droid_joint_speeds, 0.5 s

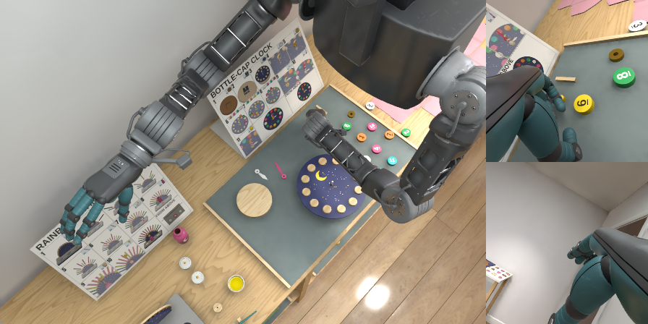R joints 57 12 -30 92 5 -57 32, 747 -84 649, 72 16 -67, 67 6 74, 96, tips 15 -12 123, 21 106 124, 4 106 125, -13 107 122. L joints 26 11 -104 95 49 -54 -47, 43 -102 41, 2 6 -100, 73 68 5, 16, tips 17 -25 106, 17 -68 107, 6 -44 75, -10 -40 66. Torso joints 561. Base. Camera 677 313 1439, -24 -34 -91, -71 70 -8

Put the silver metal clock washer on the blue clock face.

[0.00, 0.00, 0.00, 0.00, 0.00, 0.00, 0.00, 0.00, 0.000, 0.000, 0.000, 0.000, 0.000, 0.000, 0.000, 0.000, 0.000, 0.000, 0.000, 0.000, -0.24, -0.48, -0.01, -0.57, 0.04, 0.03, -0.31, 0.84, 0.000, 0.000, 0.000, 0.000, 0.000, 0.000, 0.000, 0.000, 0.000, 0.000, 0.000, 0.000, 0.000, 0.000, 0.000, 0.000]
